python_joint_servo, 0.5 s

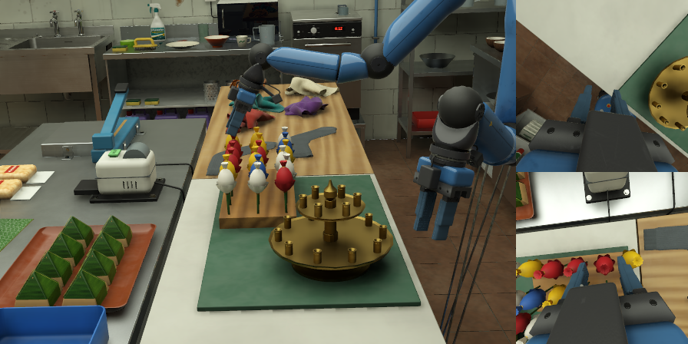R joints 5 36 64 4 -75 -9, 736 -259 202, 42 3 -91, 7 -100 0, 55. L joints 52 1 122 6 -110 -19, 333 502 218, 21 12 -97, 50 -87 0, 38. Torso joints 842. Base. Camera 605 1625 738, 3 -94 -34, -100 -2 -4
right.servo_j([0.088, 0.634, 1.112, 0.066, -1.316, -0.163])
right.gripper.move(0.055)
left.servo_j([0.901, 0.019, 2.123, 0.097, -1.911, -0.336])
left.gripper.move(0.038)
torso.move(0.842)
base.move(0.000, 0.000, 0.000)

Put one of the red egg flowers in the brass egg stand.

right.servo_j([0.086, 0.627, 1.054, 0.068, -1.249, -0.164])
